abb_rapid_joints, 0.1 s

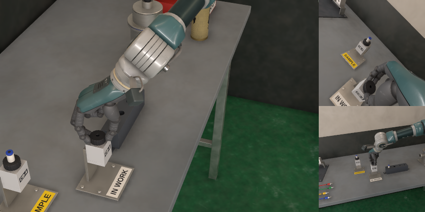R joints 98 21 -107 88 -118 61 -106, 638 31 132, 0 1 -100, 100 9 0, 27, tips 15 27 124, 24 69 125, 6 69 125, -10 40 64, -21 39 58. Torso joints 701. Base. Camera 414 776 836, 10 -77 -63, -99 -14 1
MoveAbsJ [98.3,20.6,-107.3,87.8,-117.9,60.6,-106.3], vmax, fine, tool0;
g_MoveTo 26.9;
Set_thumb [15.1,27.3,124.2];
Set_index [23.8,68.9,125.4];
Set_middle [6.1,69.3,124.9];
Set_ring [-9.9,40.2,64.5];
Set_little [-21.4,39.2,57.9];
Set_torso [701.4];
Set_base [0.0,0.0,0.0];

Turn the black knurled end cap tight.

MoveAbsJ [98.3,20.6,-107.3,87.8,-118.0,60.9,-105.8], vmax, fine, tool0;
g_MoveTo 11.2;
Set_thumb [17.6,49.4,116.3];
Set_index [21.8,55.0,121.5];
Set_middle [6.1,58.5,121.2];
Set_ring [-9.9,40.2,61.5];
Set_little [-20.3,39.6,55.0];
